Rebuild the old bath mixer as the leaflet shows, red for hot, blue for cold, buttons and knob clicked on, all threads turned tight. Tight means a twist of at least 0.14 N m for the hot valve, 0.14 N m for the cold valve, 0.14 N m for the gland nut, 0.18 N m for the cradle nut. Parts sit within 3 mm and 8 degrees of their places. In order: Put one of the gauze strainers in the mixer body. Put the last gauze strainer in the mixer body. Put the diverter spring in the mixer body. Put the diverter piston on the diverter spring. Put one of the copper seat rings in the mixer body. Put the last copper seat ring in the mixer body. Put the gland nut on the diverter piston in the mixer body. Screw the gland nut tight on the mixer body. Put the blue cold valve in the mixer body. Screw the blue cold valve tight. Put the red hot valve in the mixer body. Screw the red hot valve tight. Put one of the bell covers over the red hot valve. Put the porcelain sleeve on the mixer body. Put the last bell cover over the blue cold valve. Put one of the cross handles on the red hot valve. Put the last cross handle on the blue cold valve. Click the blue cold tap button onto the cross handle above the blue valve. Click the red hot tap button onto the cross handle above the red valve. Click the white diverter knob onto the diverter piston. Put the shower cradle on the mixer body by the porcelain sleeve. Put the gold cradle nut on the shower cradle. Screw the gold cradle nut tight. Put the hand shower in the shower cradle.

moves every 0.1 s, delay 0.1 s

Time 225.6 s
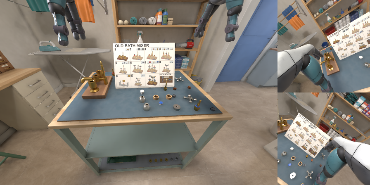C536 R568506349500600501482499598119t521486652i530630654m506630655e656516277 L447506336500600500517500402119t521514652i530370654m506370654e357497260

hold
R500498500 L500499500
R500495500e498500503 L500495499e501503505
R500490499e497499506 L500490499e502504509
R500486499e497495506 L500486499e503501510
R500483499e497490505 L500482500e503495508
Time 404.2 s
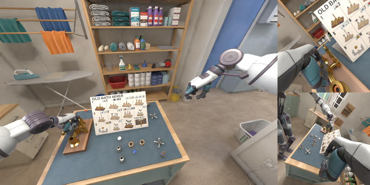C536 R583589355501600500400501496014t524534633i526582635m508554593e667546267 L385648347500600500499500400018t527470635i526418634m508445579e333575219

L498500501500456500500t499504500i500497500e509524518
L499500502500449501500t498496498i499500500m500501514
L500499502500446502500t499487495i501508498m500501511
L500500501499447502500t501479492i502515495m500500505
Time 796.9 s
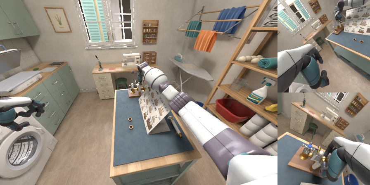C536 R505628467499600499506501600009t524536633i526577634m509554589e560588341 L376589318501600500487500401017t524468633i525415635m508446593e331545186

R501500500500499498500t500498500i500501500
R500501501499474499500t500498499i500502499
R500501501499459499500t500496499i500504499
R500500501500455500500t500497500i499505500
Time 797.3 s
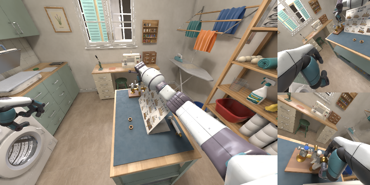C536 R505628467501600499511501599013t524533633i526579634m509554591e558588341 L376590318501600500487500401017t524468633i525415635m508446593e331545186

R499499501500456501500t501502501i500499502m500500502
R499500502500459502500t500507501
R498500501500464502500t500511501
R499500501500476502500t500504500i500495500
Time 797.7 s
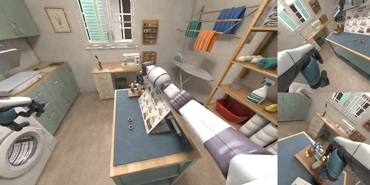C536 R505628468502600500452501588013t524534633i526581635m509554592e561585342 L376589318500600500487500401017t524468633i525415635m508446593e331545186

R499500500499492501500t500500499i500497499
R500500501499513500500t501505496i501492496m500500497
R501500500500529500500t501511495i502488494m500499496e509521492
R501500499501539500500t501513494
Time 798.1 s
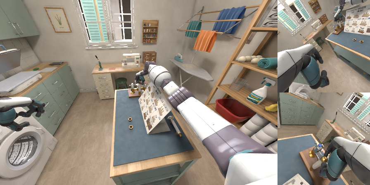C536 R505628468501600499441501581010t524535633i526578635m509554592e559583343 L376590318501600500487500401017t524468633i525415635m508446593e331545186

R501499498501542500500t501509497i501492497m500500498
R501499498500545499500t500503499i500498499m500501501
R500499499500546499500t500499500i500501500m500501502
R500499499501535499500t500498500
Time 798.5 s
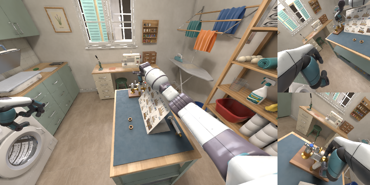C536 R505628467500600499486501599008t524537633i526577635m509554589e559590340 L376590318501600500487500401017t524468633i525415635m508446593e331545186

R500499500501518499500i500501500
R501500501500491498500t501498500i500501500
R500500501499468499500t501496500i500503500
R501501501499456500500t501495500i500504500
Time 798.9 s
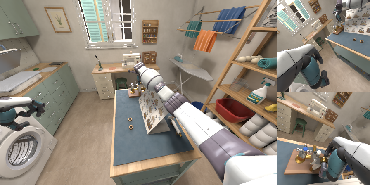C536 R505628467500600500520500598012t524534633i526579635m509555591e555590341 L376590318501600500487500401017t524468633i525415635m508446593e331545186

R500500502500455501500i499505500m500500501
R499499502500457501500t500505500i500496500m500500502
R498499501500459501500t500510500i500496500
R498499501500467502500t500511500
